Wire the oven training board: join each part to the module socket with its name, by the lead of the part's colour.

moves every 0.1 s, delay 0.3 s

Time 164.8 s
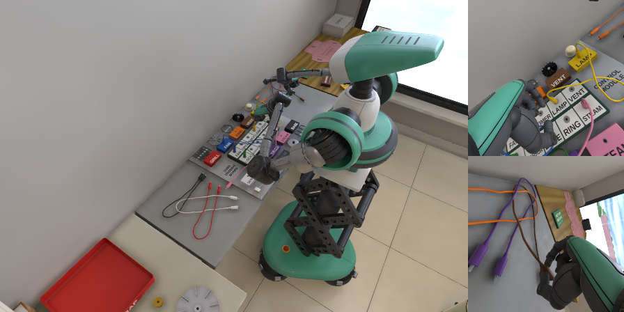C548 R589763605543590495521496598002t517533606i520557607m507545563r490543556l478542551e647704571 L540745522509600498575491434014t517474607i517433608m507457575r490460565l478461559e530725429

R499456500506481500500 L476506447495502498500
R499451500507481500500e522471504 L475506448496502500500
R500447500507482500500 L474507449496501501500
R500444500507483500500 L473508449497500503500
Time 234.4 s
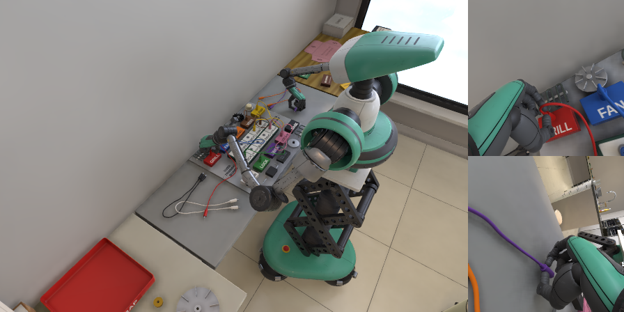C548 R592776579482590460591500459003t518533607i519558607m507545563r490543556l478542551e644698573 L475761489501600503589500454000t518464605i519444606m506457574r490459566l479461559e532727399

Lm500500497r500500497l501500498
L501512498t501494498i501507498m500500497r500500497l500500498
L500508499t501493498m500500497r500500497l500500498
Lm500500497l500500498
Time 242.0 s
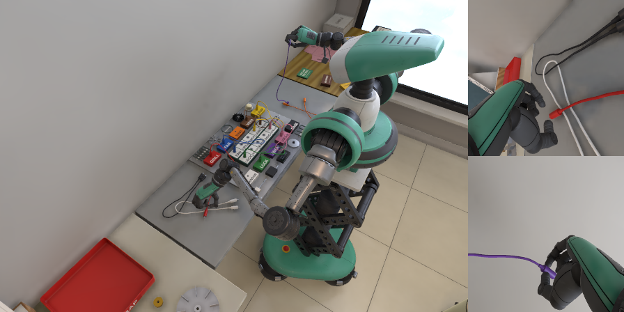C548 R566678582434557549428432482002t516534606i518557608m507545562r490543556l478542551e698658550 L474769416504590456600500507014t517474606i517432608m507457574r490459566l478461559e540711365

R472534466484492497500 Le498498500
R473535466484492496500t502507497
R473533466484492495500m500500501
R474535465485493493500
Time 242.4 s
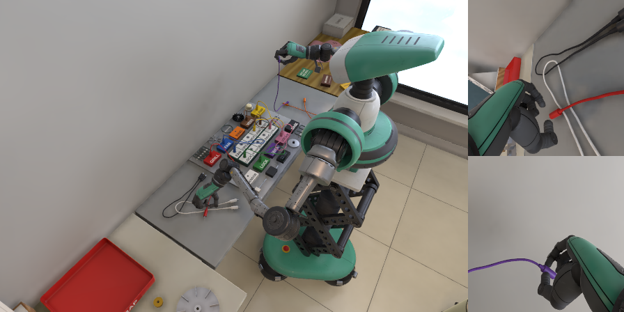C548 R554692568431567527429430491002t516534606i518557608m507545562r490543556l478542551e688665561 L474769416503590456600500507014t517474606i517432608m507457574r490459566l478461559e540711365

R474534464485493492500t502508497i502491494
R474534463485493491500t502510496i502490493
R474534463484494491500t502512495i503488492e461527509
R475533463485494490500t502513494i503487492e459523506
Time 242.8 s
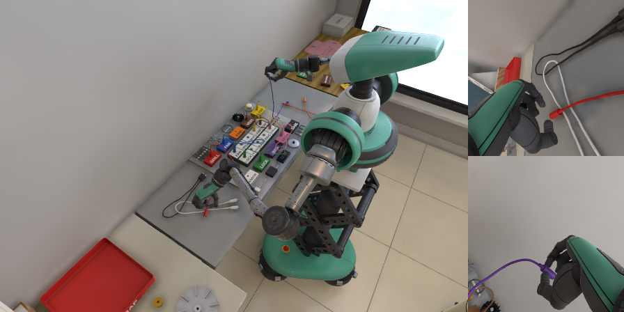C548 R542709551435576501424435499002t517534606i518557608m507545563r490543556l478542551e672681571 L474769416503590456600500507014t517474606i517432608m507457574r490459566l478461559e539711365

R476532464485495489500t501515493i503486490e457521503
R478530466485495487500i504485490
R480527470485496487500t502515493
R483522475485497487500
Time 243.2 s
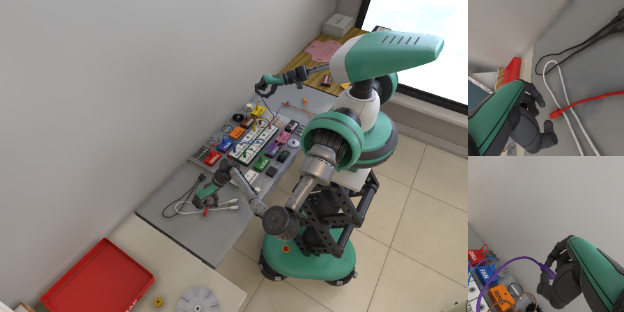C548 R532723536446581478416446505002t518535606i518557607m507545563r490543556l478542551e655692574 L473769416503590456600500507014t517474606i517432608m507457574r490459566l478461559e539711365

R486522478485498486500
R488525482486499486500
R490530485486500486500
R493535489486501486500t501513494i503486491
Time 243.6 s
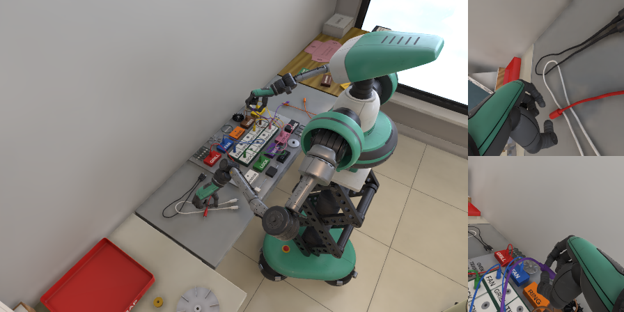C548 R524734523463583458407464510001t518535606i518557608m507545563r490543556l478542551e641695574 L473769416504590456600500507014t517474606i517432608m507457574r490459566l478461559e539711365

R495537493486501486500t501514493i503485490
R497538496487502486500t501510496i503489493m500500499
R499535499488502487500t501510495i502488492
R500529500492502491500t501509496i499489492
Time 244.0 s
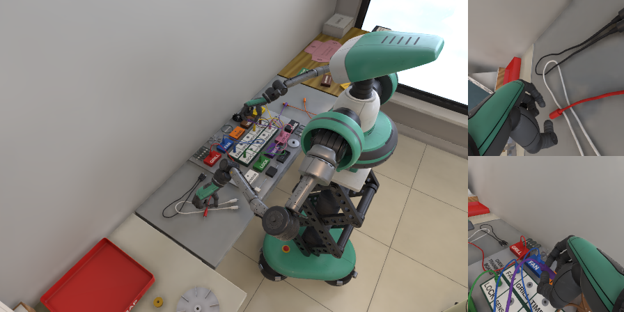C548 R521744517477579443403482514001t518535606i518557608m507545563r490543556l478542551e633698573 L473769415503590456600500507014t517474606i517432608m507457574r490459566l478461559e539711365

R500520501t502507497i495494497
R500511500
R501504500500500500500t501508496i501492496
Rt501508496
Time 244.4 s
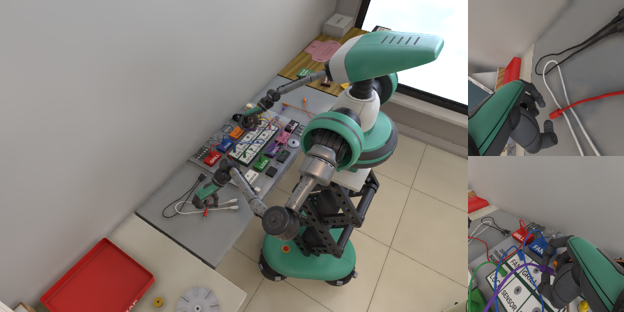C548 R521759516489571431402502518001t517535606i520557608m507545562r490543556l478542551e628704570 L473769416504590456600500507014t517474606i517432608m507457574r490459566l478461559e539711365

hold
hold
R501503500
R502506500e499499500
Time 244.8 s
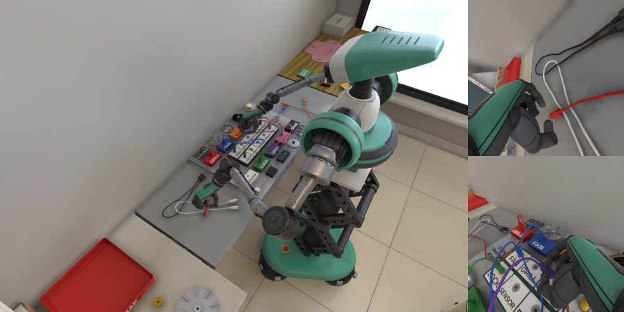C548 R521761516489571431402502518002t517535606i518558608m507545562r490543556l478542551e628704569 L473769416504590456600500507014t517474606i517432608m507457574r490459566l478461559e539711365

R502509500
R502508500
hold
hold
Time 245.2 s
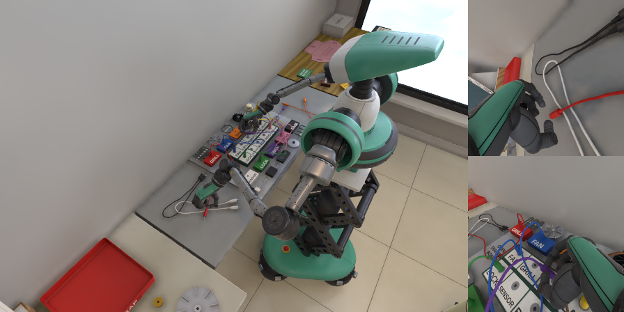C548 R521763516489571431402502518002t517535606i518558608m507545562r490543556l478542551e628704569 L473769416504590456600500507014t517474606i517432608m507457574r490459566l478461559e539711365

hold
R501501499 L499505498500499500500
R501503499 L499511496
R499505498t501507497i501493496 L499516496
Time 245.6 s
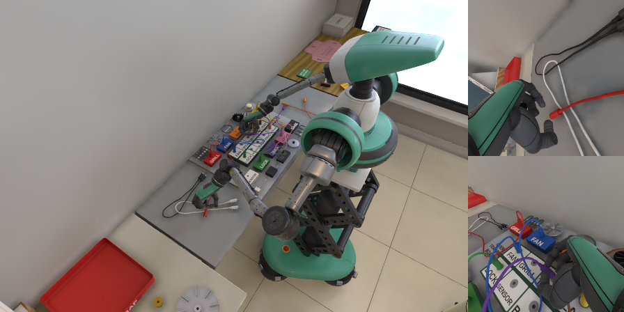C548 R522764516489571431402503518002t517535606i518558608m507545562r490543556l478542551e628705569 L473769415504590456600500507014t517474606i517432608m507457574r490459566l478461559e539711365

R498506499 L500517497
R498505499t501506497i501494497 L500515499
R499504500 L500511500
R500503501t501507496i502493496m500500501 L500505500
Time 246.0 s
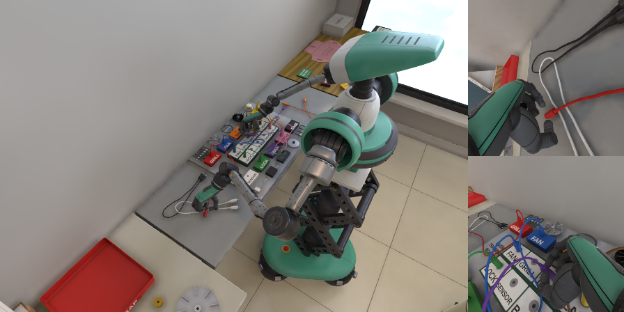C548 R522766515489571431402503518002t517535606i518558608m507545562r490543556l478542551e628705569 L473774414504590456600499508014t517474606i517432608m507457574r490459566l478461559e540712365

R501502503t501508496i502492496
R501501506t501509496i502491495
R502501508t500510495i501490494 L500501500
R503501509t500511495i501489494
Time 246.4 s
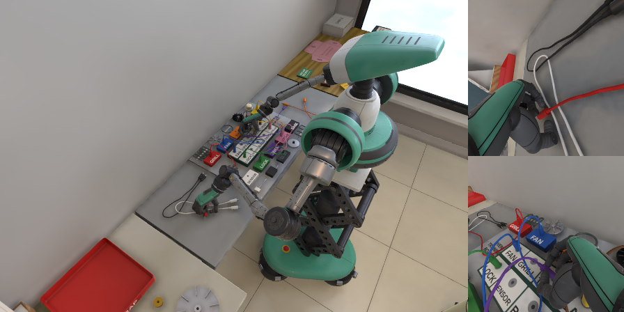C548 R521767515489571431402502518002t518535606i519557608m507545563r490543556l478542551e627706568 L473777414504590457600500508014t517474606i517433607m507457574r490459566l478461559e541714366

R503502510t500512494 Li500499501
hold
R502503506
hold
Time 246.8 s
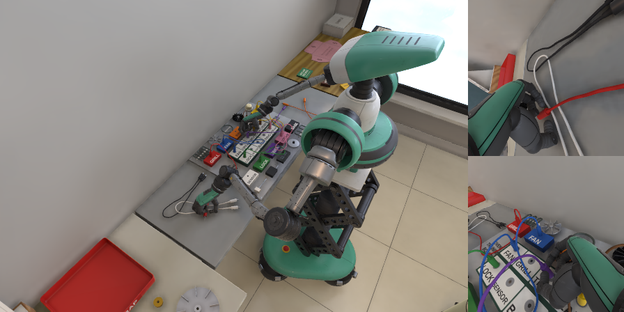C548 R522766517489571431402502518002t519535606i518558609m507545563r490543556l478542551e628706568 L473777414504590457600500508014t517474606i517433607m507457574r490459566l478461559e541714366

hold
hold
R503503507504500499500 L500500501t500495500i500504501
R504503509506500498500
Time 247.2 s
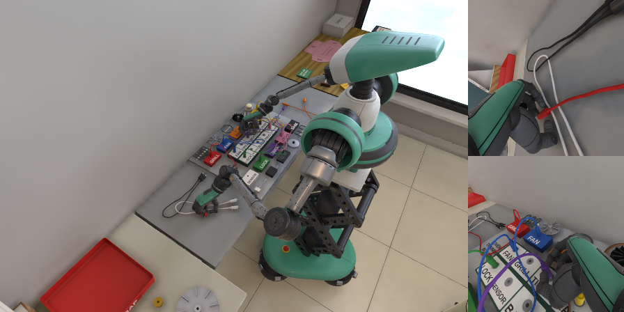C548 R522766518489571430402502518002t519535606i518558609m507545563r490543556l478542551e629706568 L473777414504590457600500508014t517474606i517433607m507457574r490459566l478461559e541714366

R504503508505500499500 L501500501i500505500
R503504504 Lt500498500i500504500
Li500503500
Lt500498500i500504500
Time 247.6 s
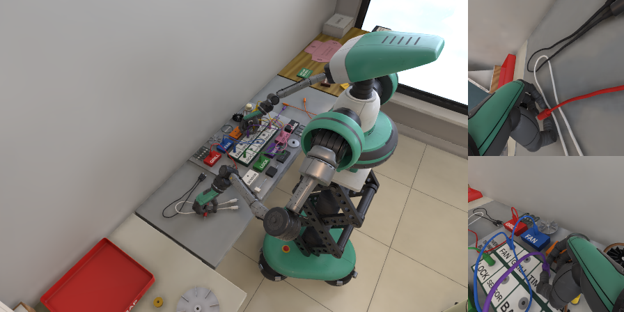C548 R522766520490575434402502518002t519535606i518559609m507545563r490543556l478542551e629704569 L473777414504590457600500508008t517469606i518436608m507457574r490459566l478461559e541714366

Lt500497500i500505500
Lt500497500
Lt500499499i500502499
Lt501495497i501506497m500500498r500500498l501499499
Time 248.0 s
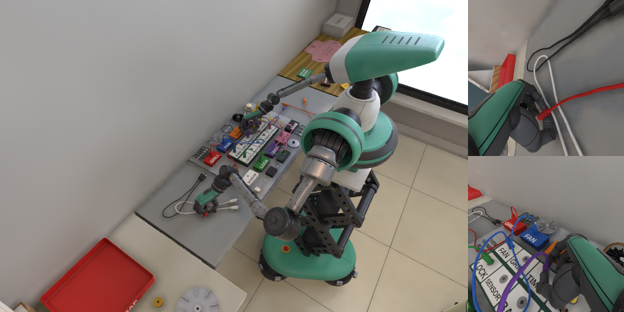C548 R522766520490575435402502518002t519535606i518559609m507545563r490543556l478542551e629704569 L473777414504590457600500508004t517467607i518440608m507457574r490459566l478461559e541714366

Lt502490495i502510495m500500497r500500497l501499497
Lt501491496i502509496m500500497
Lt501491496i502510495m500500497r500500497l501500497
Lt501490496m500500497r500500497
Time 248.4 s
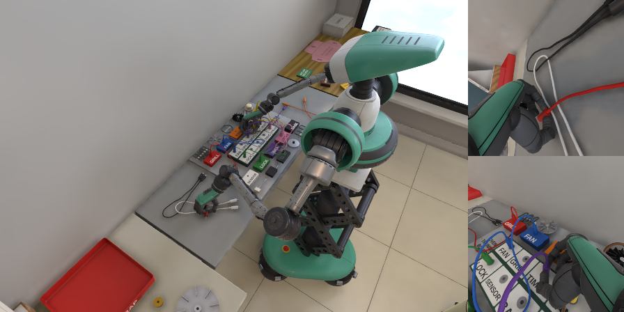C548 R522766520490575435402502518002t519535606i518559609m507545563r490543556l478542551e629704569 L473777414504590457600500508002t518466606i518441607m507457573r490459564l479461559e541714366

L500497501m500500497l500500498
L500494501i502511494m500500497r500500497l500500498
L500494500t501492496i502510495m500500497l500500498
L500497500t500495498i501507497m500500497r500499497l500499498
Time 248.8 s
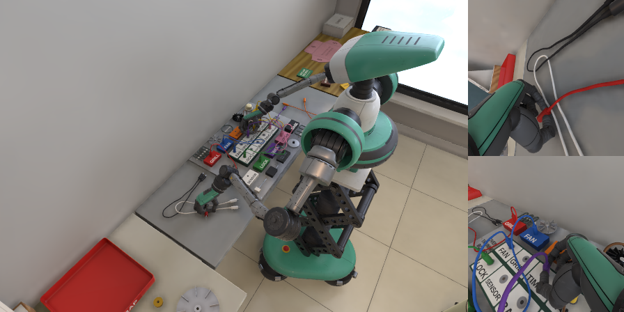C548 R522766520490575435402502518002t519535606i518559609m507545563r490543556l478542551e629704569 L473777414504590457600500508001t518465606i519441608m507456569r490460560l479461555e541714366

Lt500497498i500505497m500500497l500499498
Lr499499498
Lt500496498m500499498r499499499l500499499
R502504501
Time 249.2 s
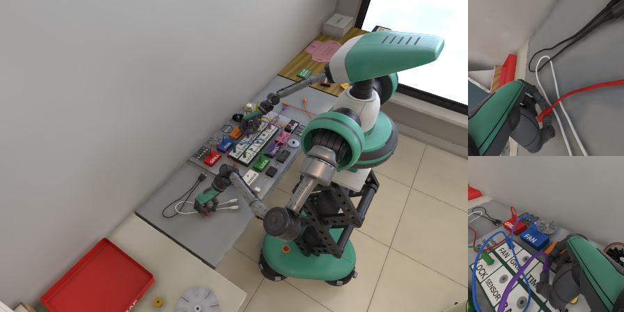C548 R522766520490575435402502518002t519535606i518559609m507545563r490543556l478542551e629704569 L473776414504590457600500508001t518465606i518442608m507456565r491459557l479460552e541713366

R502504499
R502504498
R502505499
R502506500
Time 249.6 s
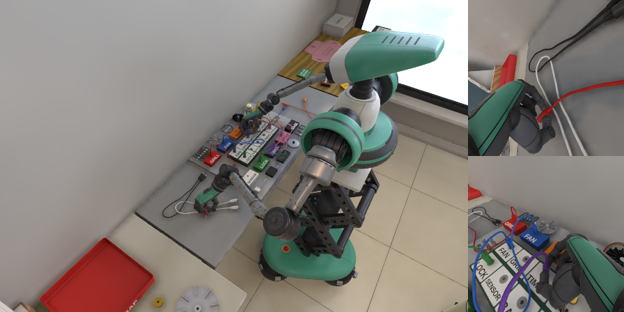C548 R522766520490575435402502518002t519535606i518559609m507545563r490543556l478542551e629704569 L473776414504590456600500508002t518466606i518442608m507455563r490458556l478459551e541713366

R502507500
hold
hold
R503505501
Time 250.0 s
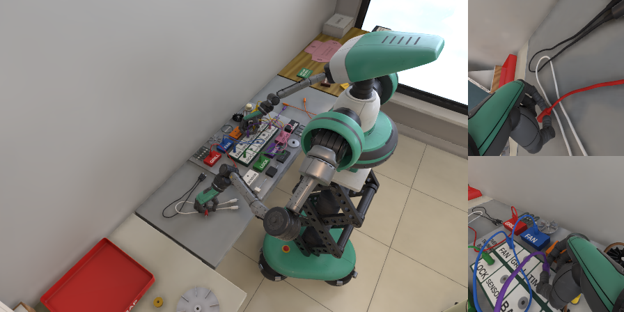C548 R522767519489575435402502518002t519535606i518559609m507545563r490543556l478542551e628704569 L473776414504590456600500508002t518466606i518442608m507455563r490458556l478459551e541713366

hold
hold
hold
R503503500501500499500t500509496i502490495m500499501r500499501l500500501
